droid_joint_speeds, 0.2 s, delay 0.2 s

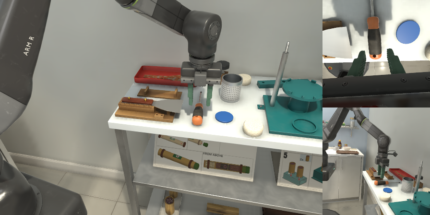R joints 25 48 75 0 57 -37, 546 -295 74, 0 0 -100, 22 -98 0, 42. Torso joints 489. Base. Camera -61 -446 492, 74 34 -58, 39 -92 -5

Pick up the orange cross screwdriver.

[-0.01, 0.06, 0.01, 0.00, -0.06, 0.05, 0.62, 0.000, 0.000, 0.000, 0.00]
